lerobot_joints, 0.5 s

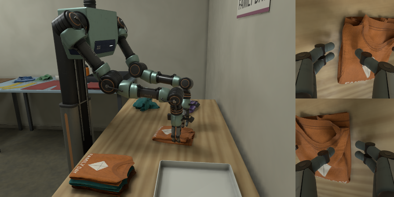R joints 27 -10 56 6 -83 94, 551 -84 48, -1 26 -97, 0 -97 -26, 41, tips 0 -29 146, 12 29 147, -12 29 147. L joints 27 -11 56 5 -82 94, 551 81 47, 0 -26 -97, 0 -97 26, 41, tips 0 30 146, 12 -28 147, -12 -29 147. Torso joints 856. Base. Camera 769 -1148 565, -32 91 -28, 95 32 -3
{"right_j1.pos": 27.2, "right_j2.pos": -10.3, "right_j3.pos": 56.3, "right_j4.pos": 5.7, "right_j5.pos": -82.8, "right_j6.pos": 94.1, "right_grip.pos": 33, "right_thumb_x.pos": 0.0, "right_thumb_y.pos": -29.3, "right_thumb_z.pos": 145.7, "right_index_x.pos": 11.5, "right_index_y.pos": 29.1, "right_index_z.pos": 147.0, "right_middle_x.pos": -11.5, "right_middle_y.pos": 28.8, "right_middle_z.pos": 146.8, "left_j1.pos": 27.3, "left_j2.pos": -10.7, "left_j3.pos": 56.0, "left_j4.pos": 5.3, "left_j5.pos": -82.5, "left_j6.pos": 94.1, "left_grip.pos": 33, "left_thumb_x.pos": 0.0, "left_thumb_y.pos": 29.7, "left_thumb_z.pos": 145.8, "left_index_x.pos": 11.5, "left_index_y.pos": -28.4, "left_index_z.pos": 147.0, "left_middle_x.pos": -11.5, "left_middle_y.pos": -29.2, "left_middle_z.pos": 147.2, "t1.pos": 855.6, "forward.pos": 0.0, "left.pos": 0.0, "turn_left.pos": 0.0}

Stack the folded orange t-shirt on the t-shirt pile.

{"right_j1.pos": 29.1, "right_j2.pos": -11.1, "right_j3.pos": 48.7, "right_j4.pos": 5.3, "right_j5.pos": -76.9, "right_j6.pos": 94.2, "right_grip.pos": 32, "right_thumb_x.pos": 0.0, "right_thumb_y.pos": -29.2, "right_thumb_z.pos": 145.7, "right_index_x.pos": 11.5, "right_index_y.pos": 28.9, "right_index_z.pos": 147.0, "right_middle_x.pos": -11.5, "right_middle_y.pos": 27.8, "right_middle_z.pos": 146.8, "left_j1.pos": 29.0, "left_j2.pos": -11.5, "left_j3.pos": 48.6, "left_j4.pos": 4.8, "left_j5.pos": -76.6, "left_j6.pos": 94.3, "left_grip.pos": 32, "left_thumb_x.pos": 0.0, "left_thumb_y.pos": 28.7, "left_thumb_z.pos": 144.8, "left_index_x.pos": 11.5, "left_index_y.pos": -27.4, "left_index_z.pos": 146.0, "left_middle_x.pos": -11.5, "left_middle_y.pos": -27.2, "left_middle_z.pos": 146.2, "t1.pos": 855.6, "forward.pos": 0.0, "left.pos": 0.0, "turn_left.pos": 0.0}
